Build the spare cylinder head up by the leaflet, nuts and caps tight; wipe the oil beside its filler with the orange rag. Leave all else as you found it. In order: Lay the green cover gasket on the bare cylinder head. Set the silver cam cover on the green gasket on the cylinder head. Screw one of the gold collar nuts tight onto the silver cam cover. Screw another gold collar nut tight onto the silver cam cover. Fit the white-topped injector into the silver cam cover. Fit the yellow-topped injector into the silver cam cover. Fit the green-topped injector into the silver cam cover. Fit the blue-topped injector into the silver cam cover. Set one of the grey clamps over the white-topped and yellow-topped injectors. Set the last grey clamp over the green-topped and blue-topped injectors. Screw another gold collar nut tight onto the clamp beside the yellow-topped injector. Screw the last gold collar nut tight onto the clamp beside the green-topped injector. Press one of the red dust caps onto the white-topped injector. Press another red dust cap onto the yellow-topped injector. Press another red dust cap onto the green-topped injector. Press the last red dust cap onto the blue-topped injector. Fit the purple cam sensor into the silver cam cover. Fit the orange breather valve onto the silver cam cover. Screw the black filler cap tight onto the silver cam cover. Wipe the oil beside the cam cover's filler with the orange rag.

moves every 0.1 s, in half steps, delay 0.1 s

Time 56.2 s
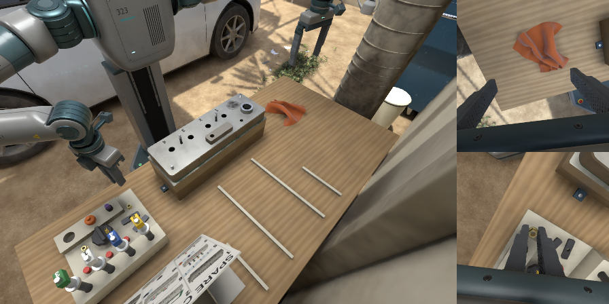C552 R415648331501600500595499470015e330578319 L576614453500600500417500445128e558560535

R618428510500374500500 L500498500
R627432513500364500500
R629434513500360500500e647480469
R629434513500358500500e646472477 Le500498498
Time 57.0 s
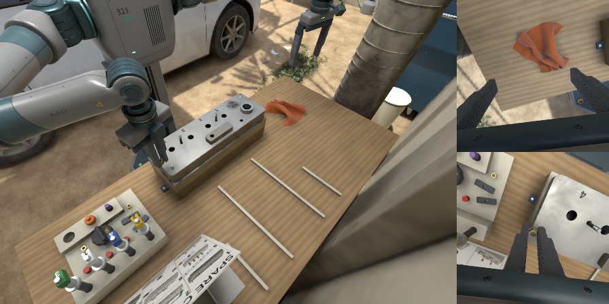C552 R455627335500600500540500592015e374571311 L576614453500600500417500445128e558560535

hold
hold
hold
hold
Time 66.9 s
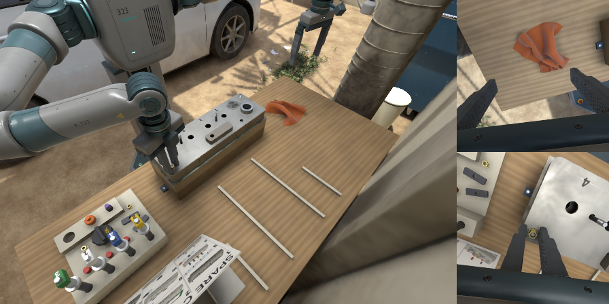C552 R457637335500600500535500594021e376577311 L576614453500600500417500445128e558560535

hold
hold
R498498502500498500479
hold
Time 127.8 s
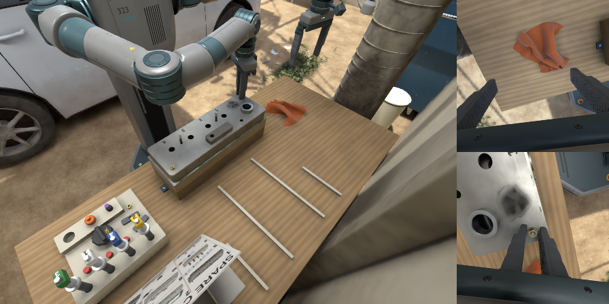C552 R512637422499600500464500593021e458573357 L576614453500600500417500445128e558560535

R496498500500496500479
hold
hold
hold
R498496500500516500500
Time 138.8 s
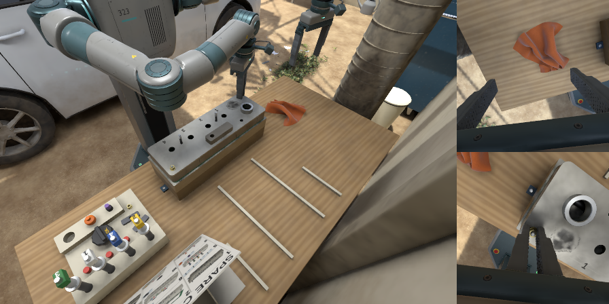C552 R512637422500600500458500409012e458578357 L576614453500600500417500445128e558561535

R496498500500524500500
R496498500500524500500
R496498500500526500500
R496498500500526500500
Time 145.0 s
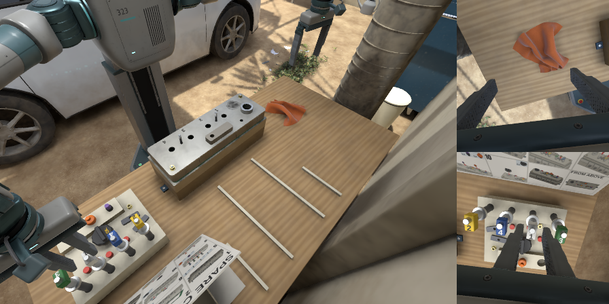C552 R422626270500600500428500431032e349571313 L576614453500600500417500445128e558560535

hold
hold
hold
R498518502500502500500
R496540502498504500500
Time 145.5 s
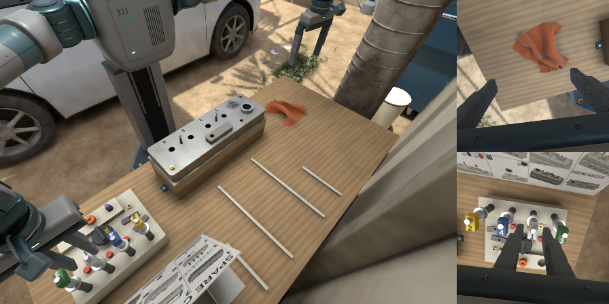C552 R422626270500600500428500431032e349571313 L576614453500600500417500445128e558560535

R496558504498506500500
R494560503498506498500
R496550502
R496540502
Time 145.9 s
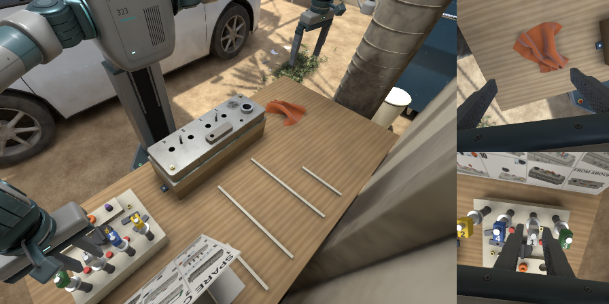C552 R422634271500600499426500433032e348575314 L576614453500600500417500445128e558560535

R498532502
R498528502
R500518502
hold
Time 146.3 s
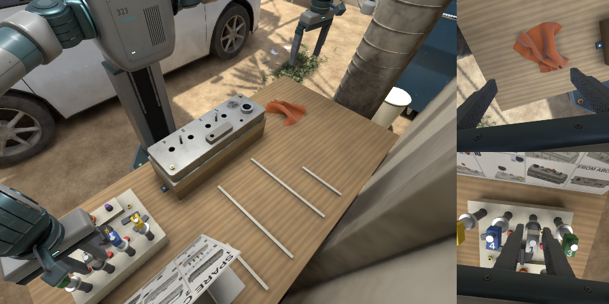C552 R422640270501600499426500433032e347577314 L576614453500600500417500445128e558560535

hold
R498498502500500500468
hold
hold
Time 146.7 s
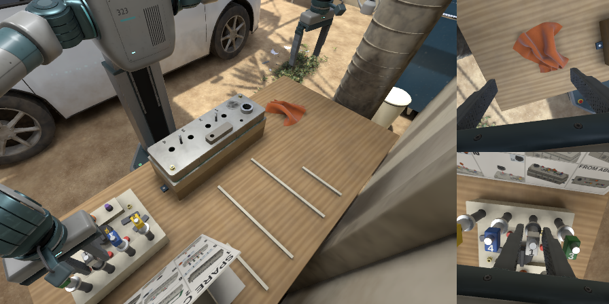C552 R422641271501600499426500433018e347577314 L576614453500600500417500445128e558560535

hold
R500498502
hold
hold
R500468502
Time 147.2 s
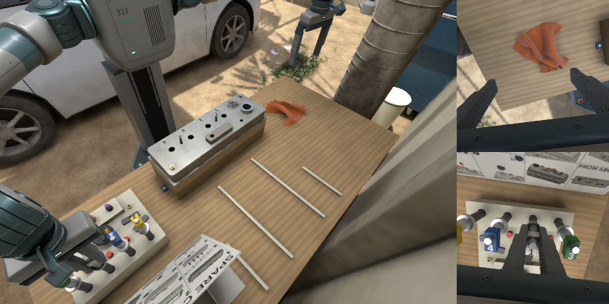C552 R422641270500600499426500433019e347577314 L576614453500600500417500445128e558560535

R498436502
R498406502e506460497
R498394504
R498386504
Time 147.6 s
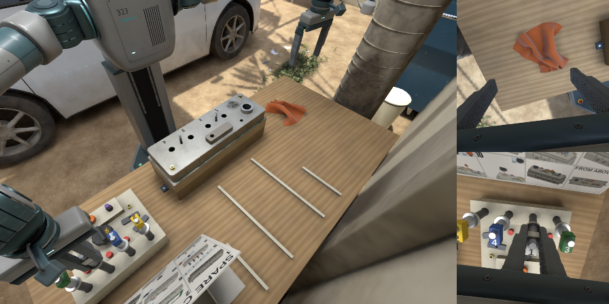C552 R421632270501600499426500433018e347572314 L576614452500600500417500445128e558560535

R500382504
R500378504
R500376504
R500374504e524440499
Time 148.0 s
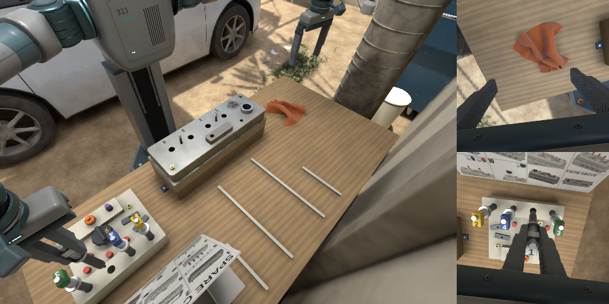C552 R421613271501600499425500433018e350565313 L576614453500600500417500445128e558560535

R501378506e522422503
R508388521e517414506
R521406543e513418510
R543432578e517432508
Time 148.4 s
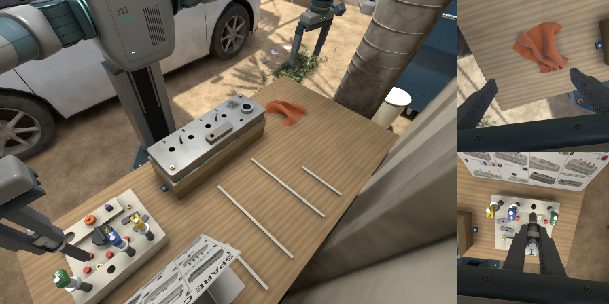C552 R422595272501600499426500433018e352553314 L576614453500600500417500445128e558560535

R564460610e521444507
R579478632e530460503
R584486643500498500500e540470501
R586488647e553476498
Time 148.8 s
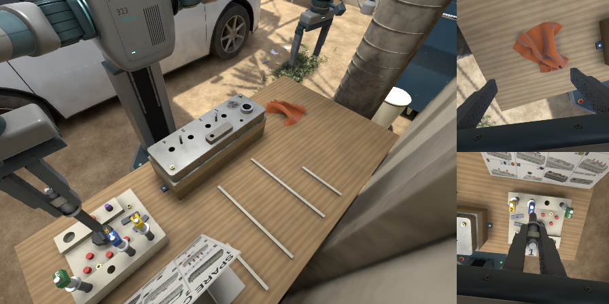C552 R432588289501600498426499433018e355545315 L576614453500600500417500445128e558560535

R585488649502498500500e565476497
R585490649e577476499
R588490647e584472502
R588490647
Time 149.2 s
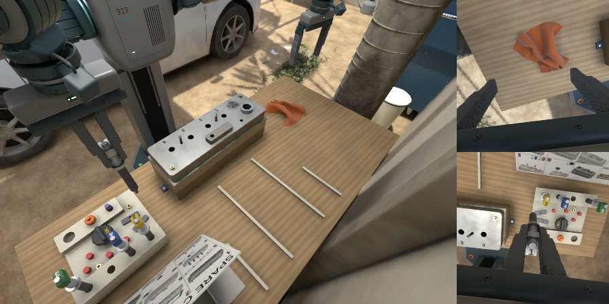C552 R446586313500600499426499433018e366540315 L576614453500600500417500445128e558560535

R587490649502498500500
R587490649
R586490647e616466522
R588488647e620464528
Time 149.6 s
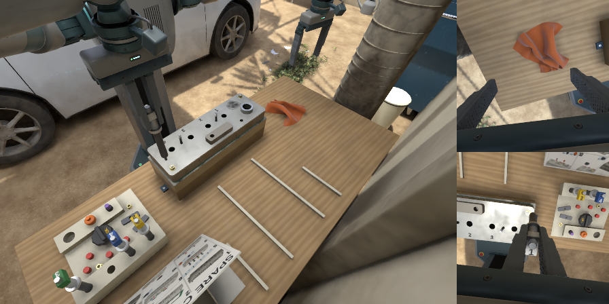C552 R460585336500600499427499432018e382535317 L576614453500600500417500445128e558560535

R586488647e623464536
R586488647502498498500e628468543
R586490647e629468551
R586490645e630468561
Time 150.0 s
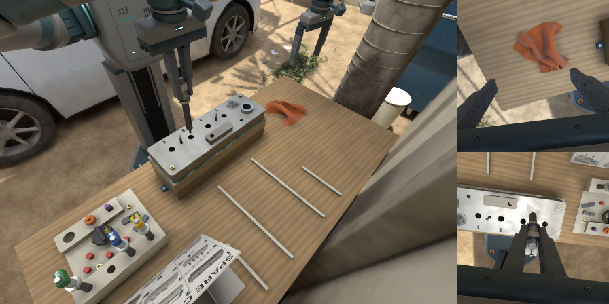C552 R475584360500600499427499432018e402529324 L576614453500600500417500445128e558560535

R586490645e629470569
R581496636e623480571
R572508625500498500500e609488567
R553532597
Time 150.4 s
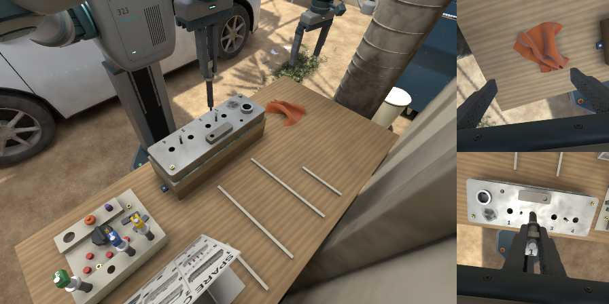C552 R489583383500600499427499431018e422524336 L576614453500600500417500445128e558560535

R536558569
R520582537
R506594515502500498500e532572488
R500574504e520564484
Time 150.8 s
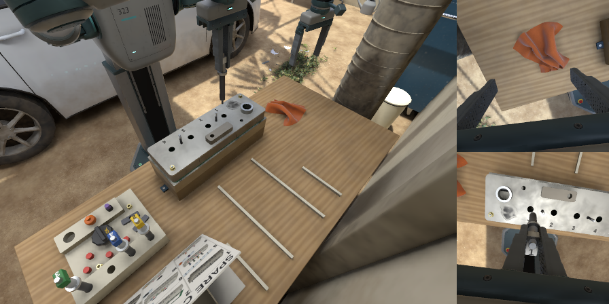C552 R495593394499600499428499431018e431530339 L576614453500600500417500445128e558560535

R496542502e511542489
Re506514499
hold
hold
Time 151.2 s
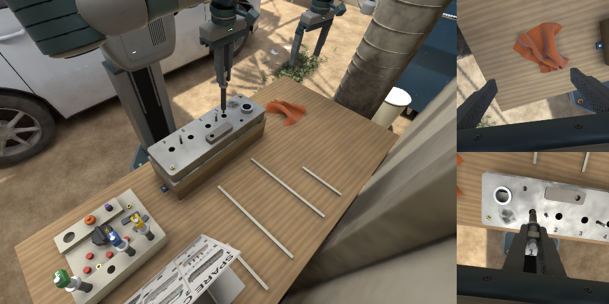C552 R495601395500600500428500431018e432534338 L576614453500600500417500445128e558560535

hold
hold
hold
R494496497
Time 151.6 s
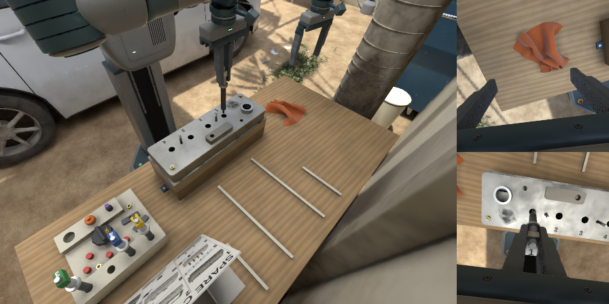C552 R495601395500600500428500431018e432534338 L576614453500600500417500445128e558560535

hold
hold
hold
hold
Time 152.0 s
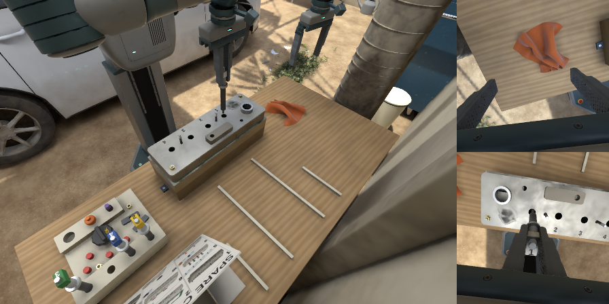C552 R495601394500600500428500431018e432534337 L576614453500600500417500445128e558560535

R498510500
R500524500
R502534500
R502534500
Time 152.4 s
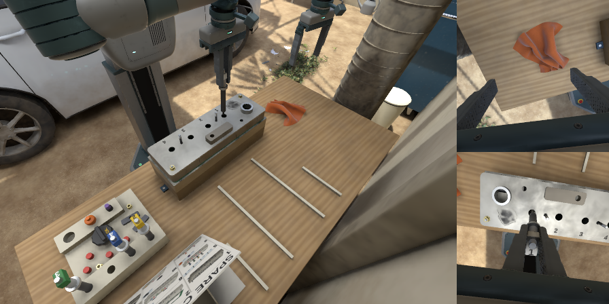C552 R495604394500600500428500431018e432536337 L576614453500600500417500445128e558560535

R500528500
R498524500
R496524502
R496530502
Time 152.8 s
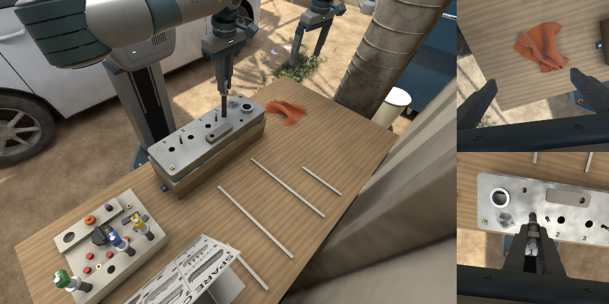C552 R496609394500600500428500431018e433539337 L576614453500600500417500445128e558560535

R496536502
R498542500
R496542500
R496540500
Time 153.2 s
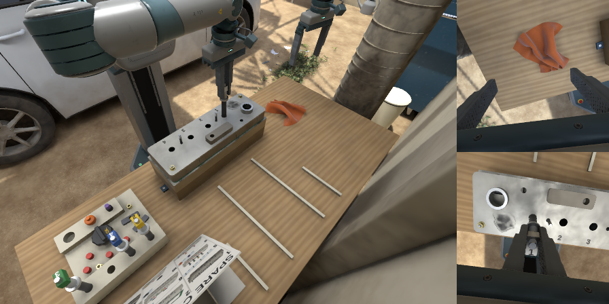C552 R496616394500600500428500431018e434544336 L576614453500600500417500445128e558560535

R496532500
R496528500
R498530500
R498534500
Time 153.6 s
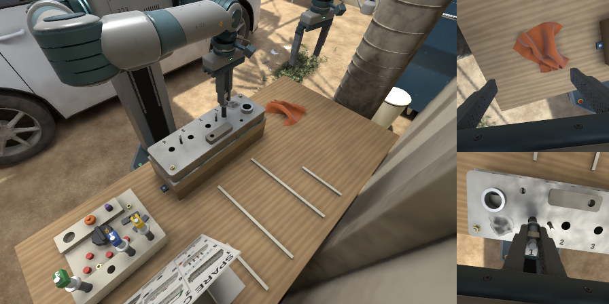C552 R496622394500600500428500431018e435547335 L576614453500600500417500445128e558560535

R498536502
R496534502e506518501
R496524502
hold
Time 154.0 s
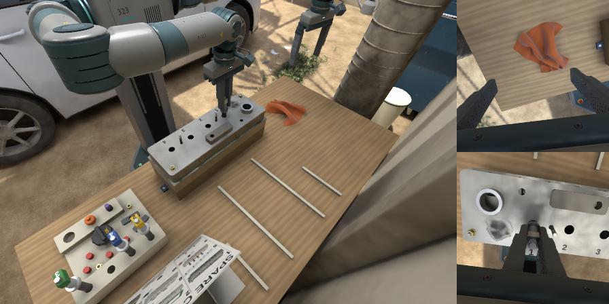C552 R496628394500600500428500431018e436550335 L576614453500600500417500445128e558560535

hold
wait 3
R498498500
R496504500
R496508500
